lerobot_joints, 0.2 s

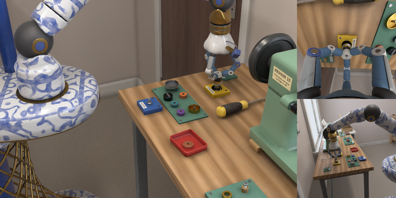R joints -27 50 -48 80 38 67 165, 605 -14 59, 1 0 -100, -98 18 -1, 20, tips 0 -18 132, 17 8 132, -14 9 132. Torso joints 499. Base. Camera 306 -1210 738, 6 85 -53, 100 -8 -3
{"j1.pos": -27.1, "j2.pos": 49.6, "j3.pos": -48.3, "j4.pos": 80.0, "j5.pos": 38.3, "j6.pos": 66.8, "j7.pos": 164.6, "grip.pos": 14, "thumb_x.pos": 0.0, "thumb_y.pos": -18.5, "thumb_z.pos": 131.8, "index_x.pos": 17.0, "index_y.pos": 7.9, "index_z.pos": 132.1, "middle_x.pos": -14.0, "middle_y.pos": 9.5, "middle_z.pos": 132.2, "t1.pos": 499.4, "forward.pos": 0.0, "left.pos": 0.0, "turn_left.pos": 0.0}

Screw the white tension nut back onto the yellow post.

{"j1.pos": -27.2, "j2.pos": 49.6, "j3.pos": -48.2, "j4.pos": 79.9, "j5.pos": 38.2, "j6.pos": 67.0, "j7.pos": 164.4, "grip.pos": 4, "thumb_x.pos": 0.0, "thumb_y.pos": -17.5, "thumb_z.pos": 131.3, "index_x.pos": 13.4, "index_y.pos": 7.1, "index_z.pos": 130.6, "middle_x.pos": -11.1, "middle_y.pos": 7.4, "middle_z.pos": 130.7, "t1.pos": 499.6, "forward.pos": 0.0, "left.pos": 0.0, "turn_left.pos": 0.0}
